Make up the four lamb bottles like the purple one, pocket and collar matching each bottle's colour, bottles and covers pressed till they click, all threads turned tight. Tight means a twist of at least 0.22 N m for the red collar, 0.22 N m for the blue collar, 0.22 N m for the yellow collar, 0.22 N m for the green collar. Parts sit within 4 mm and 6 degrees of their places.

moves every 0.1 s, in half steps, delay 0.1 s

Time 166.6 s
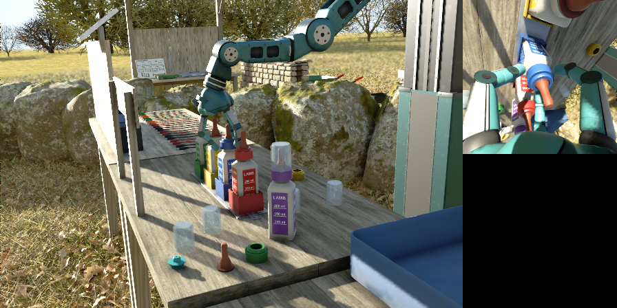C515 R493569548525597504595474515056t500464652i531518652m469518652e558500569

R500500500500500500500t500506499i491495498m509495498
R501500503500524500500t500514495i480488491m519489492
R501500503500552500500t500524490i469482483m530483484
R501498503500582500500t500525489i469482481m530483482
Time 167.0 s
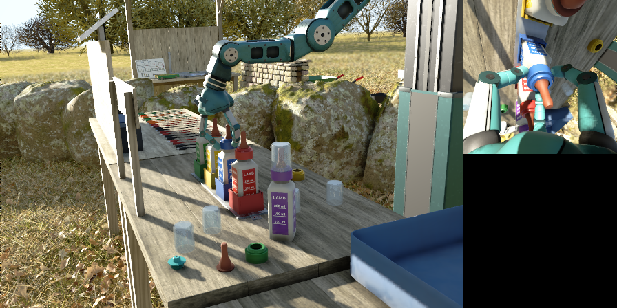C515 R493569548525597501597474504043t500470651i526515652m475515651e558500569

R501498503501604498500
R503498503501614498500t500523489
R503498503500616500500
R504498502500616500500
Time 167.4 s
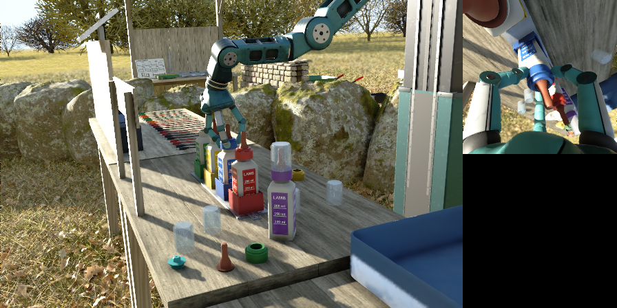C515 R493570548519597483571474435041t500471651i526515651m475514651e557499568

R504498500500616500500
R504498500500614500500
R505498498498614499500
R505498498498616499500
